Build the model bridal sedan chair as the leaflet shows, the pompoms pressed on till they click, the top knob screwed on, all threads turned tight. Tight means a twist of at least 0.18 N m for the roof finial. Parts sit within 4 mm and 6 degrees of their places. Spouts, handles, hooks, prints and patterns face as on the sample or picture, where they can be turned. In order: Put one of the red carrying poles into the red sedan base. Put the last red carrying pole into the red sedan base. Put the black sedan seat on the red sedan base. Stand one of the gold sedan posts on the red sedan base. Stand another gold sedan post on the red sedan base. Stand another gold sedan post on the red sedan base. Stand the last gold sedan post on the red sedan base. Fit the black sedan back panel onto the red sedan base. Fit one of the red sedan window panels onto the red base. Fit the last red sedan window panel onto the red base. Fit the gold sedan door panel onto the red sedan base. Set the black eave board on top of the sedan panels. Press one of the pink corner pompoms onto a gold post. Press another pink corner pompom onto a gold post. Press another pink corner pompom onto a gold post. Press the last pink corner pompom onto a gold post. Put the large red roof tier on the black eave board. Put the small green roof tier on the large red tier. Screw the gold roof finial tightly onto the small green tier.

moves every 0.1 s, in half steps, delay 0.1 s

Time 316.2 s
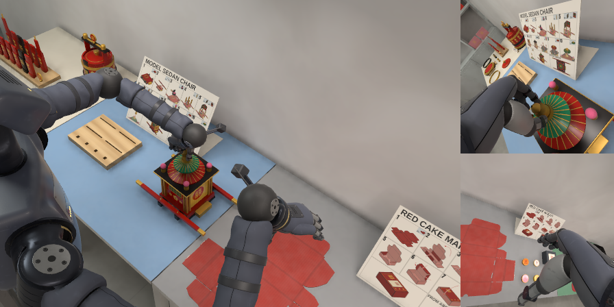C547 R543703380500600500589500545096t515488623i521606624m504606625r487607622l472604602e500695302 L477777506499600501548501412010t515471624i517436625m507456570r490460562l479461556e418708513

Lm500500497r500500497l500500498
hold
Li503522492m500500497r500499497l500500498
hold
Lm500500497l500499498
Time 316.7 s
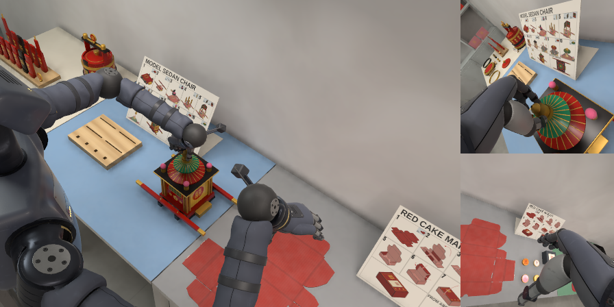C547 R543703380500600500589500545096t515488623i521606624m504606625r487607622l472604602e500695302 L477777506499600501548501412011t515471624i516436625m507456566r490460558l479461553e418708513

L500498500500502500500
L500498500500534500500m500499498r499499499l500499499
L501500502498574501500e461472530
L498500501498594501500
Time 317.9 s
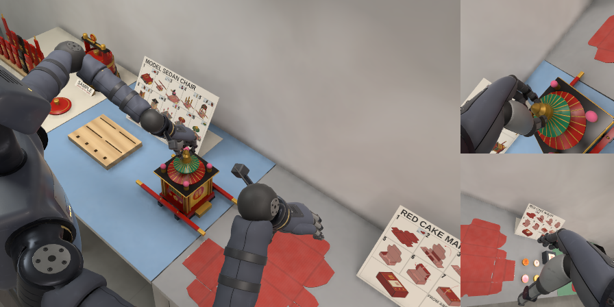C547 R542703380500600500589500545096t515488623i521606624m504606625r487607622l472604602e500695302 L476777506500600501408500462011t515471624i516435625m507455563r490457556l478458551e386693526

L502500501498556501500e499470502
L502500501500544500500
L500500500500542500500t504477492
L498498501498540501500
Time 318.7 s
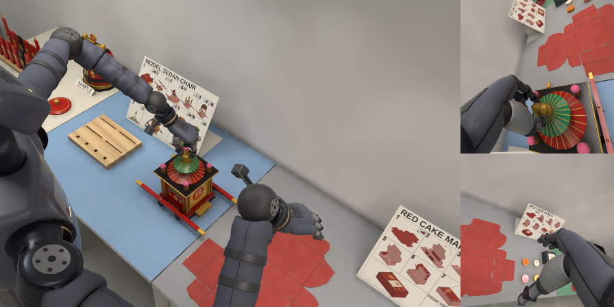C547 R543703380500600500589500545096t515488623i521606624m504606625r487607622l472604602e500695302 L477777507500600500405500532011t516471624i516436625m507455563r490457556l478458551e388687526

L498498499500538500500
L499500498500542500500e497544497
L499500498500564500500
L499498498500578500500
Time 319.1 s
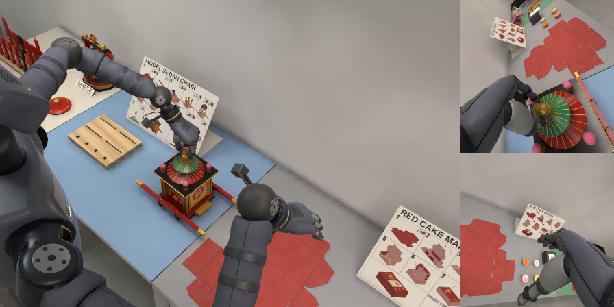C547 R542703380500600500589500545096t515488623i521606624m504606625r487607622l472604602e500695302 L477777506500600500420500560011t516471624i516435625m507455563r490457556l478458551e389696526

L501498498500554500500
L500498500500520500500
hold
hold
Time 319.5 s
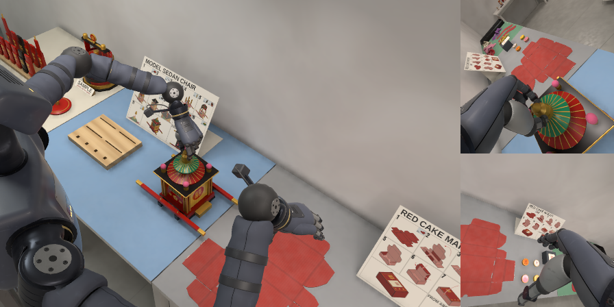C547 R543703380500600500589500545096t515488623i521606624m504606625r487607622l472604602e500695302 L477777506500600499443501582011t517471624i516435625m507455563r490457556l478458551e393699525

hold
hold
hold
L500498500500532500500
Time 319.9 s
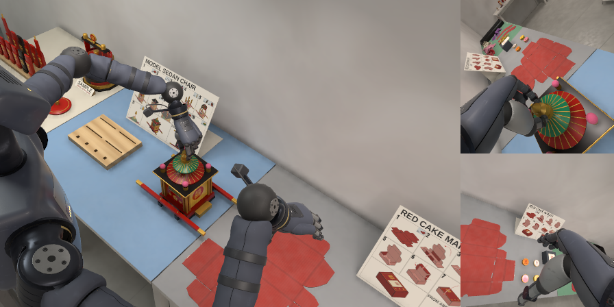C547 R543703380500600500589500545096t515488623i521606624m504606625r487607622l472604602e500695302 L477777506500600500443500582011t517471624i516435625m507455563r490457556l478458551e393699525

L499498498500558500500
L501498498500542500500
hold
Lt501477492
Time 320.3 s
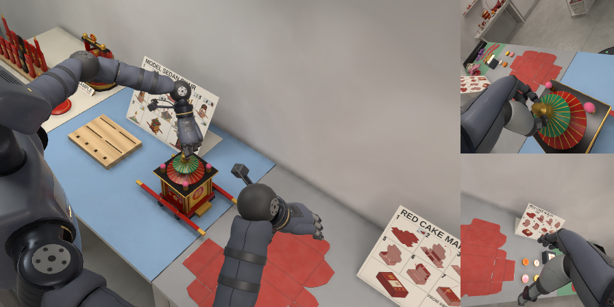C547 R543703380500600500589500545096t515488623i521606624m504606625r487607622l472604602e500695302 L477777506500600499467501595011t517471624i516435625m507455563r490457556l478458551e400701523

hold
hold
hold
hold
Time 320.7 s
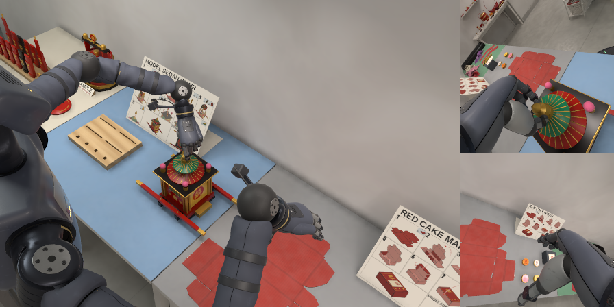C547 R542703380500600500589500545096t515488623i521606624m504606625r487607622l472604602e500695302 L477777506500600500467501595011t517471624i516435625m507455563r490457556l478458551e400701523

hold
L498498499
hold
hold
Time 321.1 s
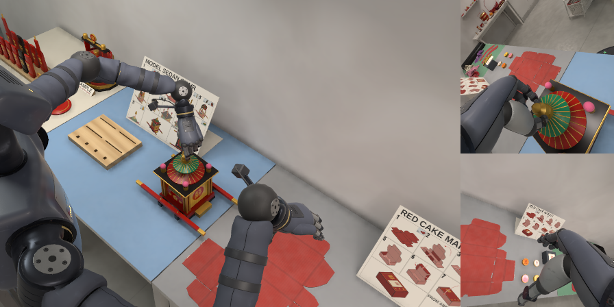C547 R543703380500600500589500545096t515488623i521606624m504606625r487607622l472604602e500695302 L477777506500600500467500594011t517471624i516435625m507455563r490457556l478458551e399701523

L498498501500502500500t500477492
L499498498500518500500
L499498498500546500500
L500498500501550502500
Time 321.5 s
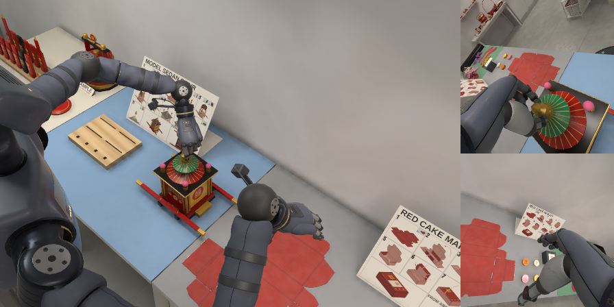C547 R543703380500600500589500545096t515488623i521606624m504606625r487607622l472604602e500695302 L477777506500600499477501597011t516471624i516435625m507455563r490457556l478458551e404702521

L500498500501528502500
hold
L498496499
hold
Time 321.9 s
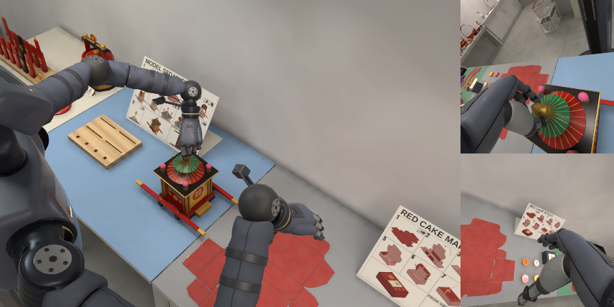C547 R543703380500600500589500545096t515488623i521606624m504606625r487607622l472604602e500695302 L477777506499600500495500600011t516471624i516435625m507455563r490457556l478458551e407703520

L500498500500516500500
L500498500500546500500
L499498498500550500500e547496481
L501498498500528500500
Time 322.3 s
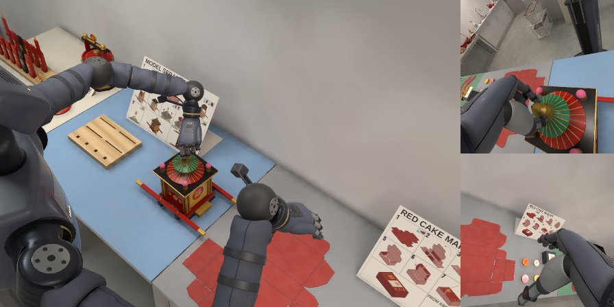C547 R543703380500600500589500545096t515488623i521606624m504606625r487607622l472604602e500695302 L477777506500600499516501599011t517471624i516435625m507455563r490457556l478458551e414703517

hold
hold
hold
hold
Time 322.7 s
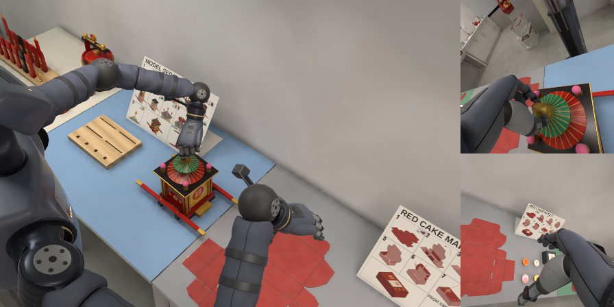C547 R543703380500600500589500545096t515488623i521606624m504606625r487607622l472604602e500695302 L477777506500600499523501597011t518471624i516435625m507455563r490457556l478458551e415702517

Lt498477492i503523492
L498498499500506500500
L498498501500532500500
L498498501500554500500
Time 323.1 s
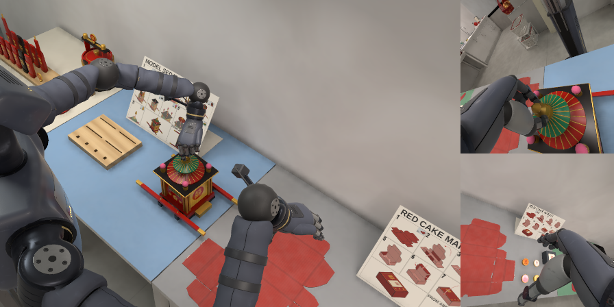C547 R543703380500600500589500545096t515488623i521606624m504606625r487607622l472604602e500695302 L477777506500600499527501596011t517471624i515435625m507455563r490457556l478458551e417703516

L499498498501540502500
L499498498502516501500
Lt496477492i504524491
hold
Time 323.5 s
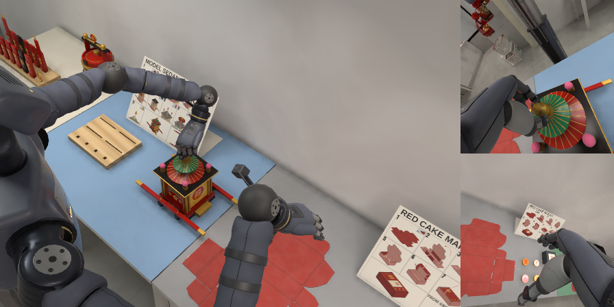C547 R543703380500600500589500545096t515488623i521606624m504606625r487607622l472604602e500695302 L477777506499600500549500587011t518471624i515435625m507455563r490457556l478458551e421703513

hold
hold
L500498500500520500500
L500498500500536500500
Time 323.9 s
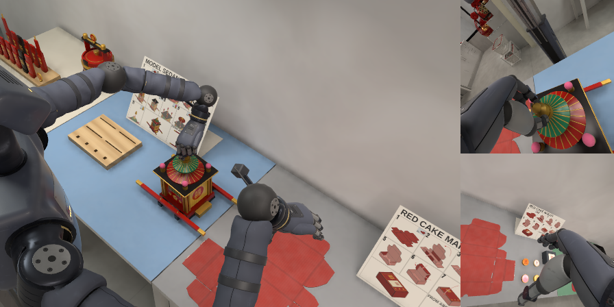C547 R543703380500600500589500545096t515488623i521606624m504606625r487607622l472604602e500695302 L477777506499600500550500586011t518471624i515435625m507455563r490457556l478458551e422703513

L499498498500526500500t494477492
L499498498500510500500
hold
hold
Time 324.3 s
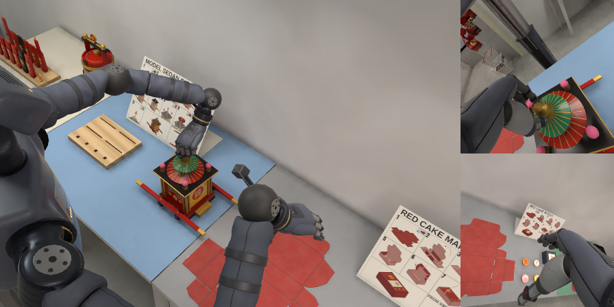C547 R543703380500600500589500545096t515488623i521606624m504606625r487607622l472604602e500695302 L477777506499600500563501578010t513470624i515436625m507455563r490457556l478458551e424703511

Lt500478492
L498498501
L498498501500514500500
L498498501500536500500e521490488
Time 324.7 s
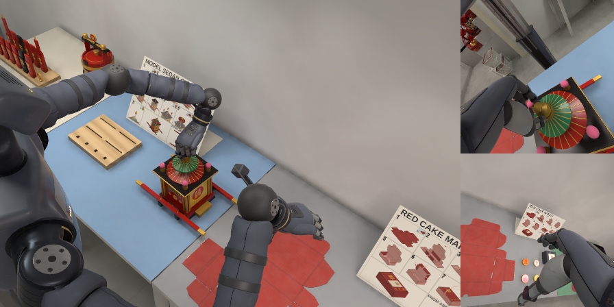C547 R543703380500600500589500545096t515488623i521606624m504606625r487607622l472604602e500695302 L477777506499600500564501577010t513470624i515436625m507455563r490457556l478458551e425703511

L498498501500550500500t501478493
L498498501500556500500
L498498501500544500500
L499498504502520499500t506488496
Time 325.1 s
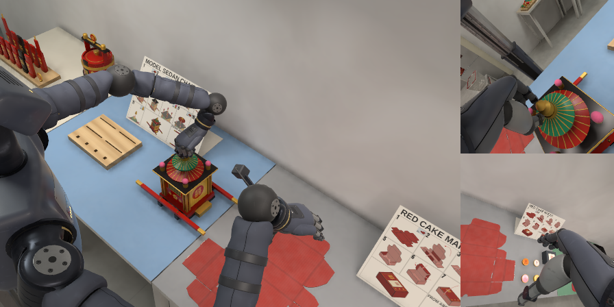C547 R543703380500600500589500545096t515488623i521606624m504606625r487607622l472604602e500695302 L477776505499600499587501549000t511455619i517449621m507455563r490457556l478458551e429701508

L498500507t506492497i502510496
hold
Lt504507505i498488504m499501512r500503510l501503509
hold
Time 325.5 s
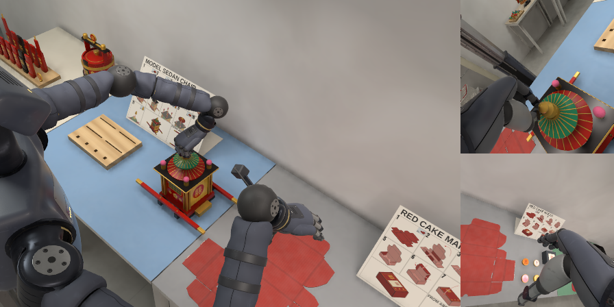C547 R543703380500600500589500545096t515488623i521606624m504606625r487607622l472604602e500695302 L477776506499600500589501545000t510454620i518449622m507455563r490457556l478459551e430701508

L501500502500500500500t505504504
Lt504500501i500501500m500500502
Lt505491497i502511497m500500499r500500499l500499499
L497502505t506482493i503520493m500500497r500500497l501500497
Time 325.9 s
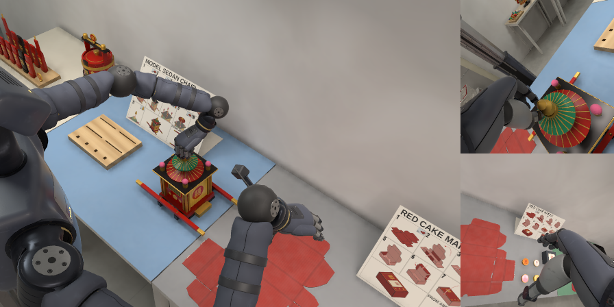C547 R543703380500600500589500545096t515488623i521606624m504606625r487607622l472604602e500695302 L477776505499600500590501544000t511459624i516439625m506456574r490460566l479461559e430701507

Lt506479491i504522491r500500498l501500498
Lt504488494i502515494r500500499
Lt502511501i499496500m500500501r500500501l500500501
Lt502532504i497479503m500500502r500500502l500500502
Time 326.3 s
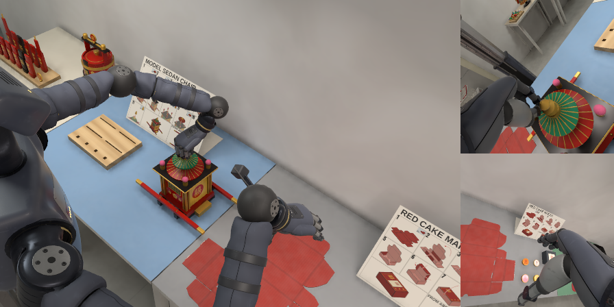C547 R543703380500600500589500545096t515488623i521606624m504606625r487607622l472604602e500695302 L477776505499600500590501544000t512450620i518446624m506456571r490460563l479461557e430701507

Lt503536503i499474502m500500502r500500502
Lt502532501i498476501m500500502r500500502
Lt502516500i499490500l500500501
Lt500503501i499499500
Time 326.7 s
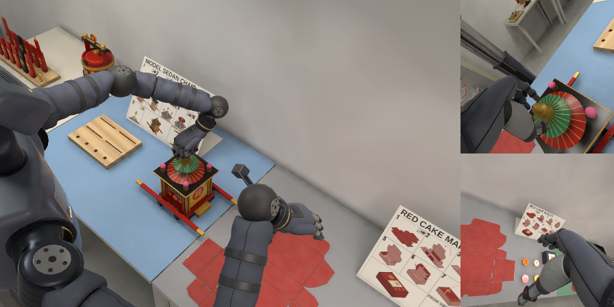C547 R543703380500600500589500545096t515488623i521606624m504606625r487607622l472604602e500695302 L477776506499600500589501545037t515488623i516418626m506456574r490460566l479461559e430701508

Lt500496501i500503500
hold
hold
Li500501499
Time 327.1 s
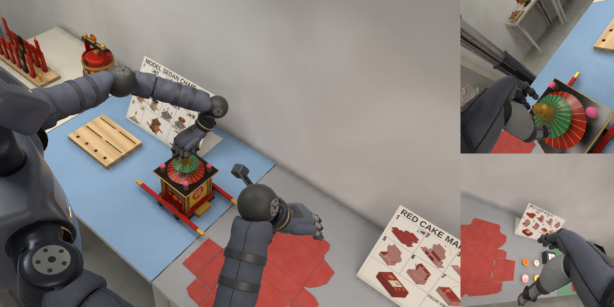C547 R543703380500600500589500545096t515488623i521606624m504606625r487607622l472604602e500695302 L477776506499600500589501545034t515487624i515420626m506456575r490460566l479461560e429701507

Lt500499500
hold
hold
hold
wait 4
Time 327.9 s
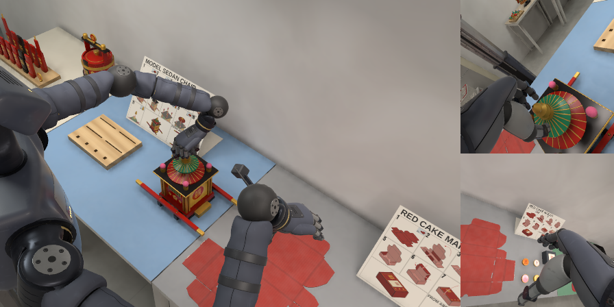C547 R543703380500600500589500545096t515488623i521606624m504606625r487607622l472604602e500695302 L477776506499600500589501545033t515486624i515421625m506456575r490460566l479461560e430701507

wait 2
L498500501500486500500t500495500i500504500
L499500502500468500500t500497500
L499500504502442499500t500493499i500506500m500500499r500500499l500500499
L499500502502420499500t500498500i500502500m500500499r500500499l501500500
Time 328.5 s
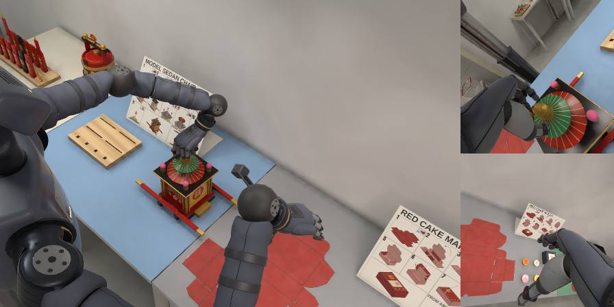C547 R543703380500600500589500545096t515488623i521606624m504606625r487607622l472604602e500695302 L477776506499600500580501559028t515483624i515424625m506456575r490460566l479461560e427702509

L498500501500410500500t500496500i500504500m500501500r500499500e448502535
L498500501499408498500t500497500i500504500m500500501r500500501
L498500501499408498500t500496500
L498500501500406500500t500496500i500504500m500499500r500500499e418496540
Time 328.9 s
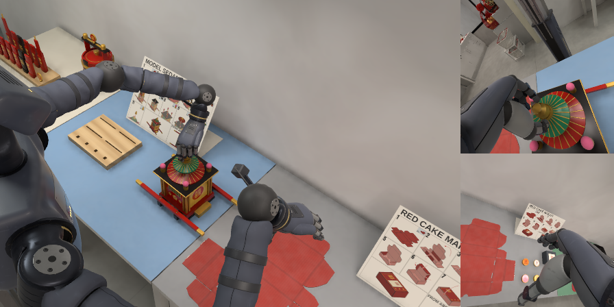C547 R543703380500600500589500545096t515488623i521606624m504606625r487607622l472604602e500695302 L477777506499600501525500597020t515478624i516429625m506457574r490460566l479461560e413703518

L500498500500406500500t501487497i501512497m500500497r500500497l500500498
L499498498501408498500t500498500i500502500m500500499r500500499l499500500
L499500498501408498500t501491498i501508498m500500499r500500499l500499499e418484525
L499498498499414498500t501503501i499497501m500500502r500500502l500500501
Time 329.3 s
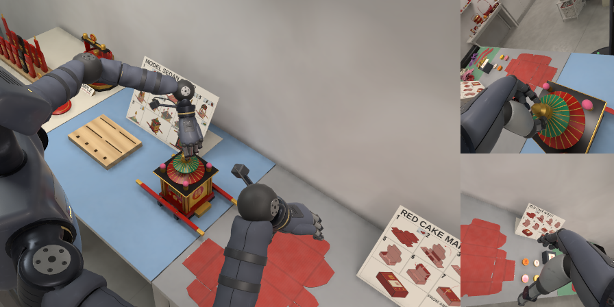C547 R543703380500600500589500545096t515488623i521606624m504606625r487607622l472604602e500695302 L477777506498600501456499590014t515473624i516433625m506456573r490460565l479461559e395701524

L499498498499446498500t500504501
Lt501505501i498495501r500500501
Lt500502500i499499500
L502500499500500500500
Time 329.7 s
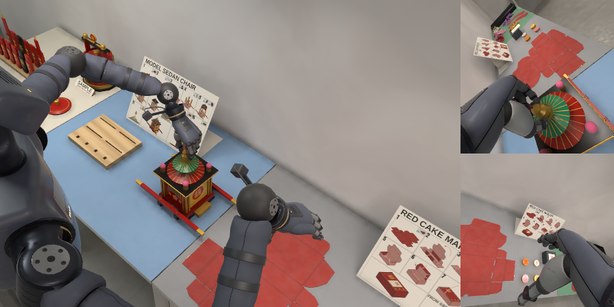C547 R542703380500600500589500545096t515488623i521606624m504606625r487607622l472604602e500695302 L477776506499600500429499571019t515476625i515430626m506457574r490460566l479461560e389699525

L500500500t500499500i500501500
hold
hold
hold
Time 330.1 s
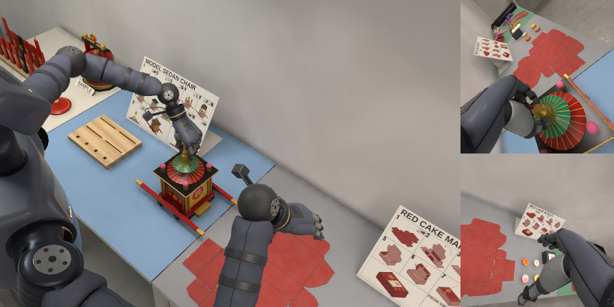C547 R543703380500600500589500545096t515488623i521606624m504606625r487607622l472604602e500695302 L477776506499600500429499571018t515476625i515430626m506456574r490460566l479461560e389699525

L500502500
hold
hold
L498500499
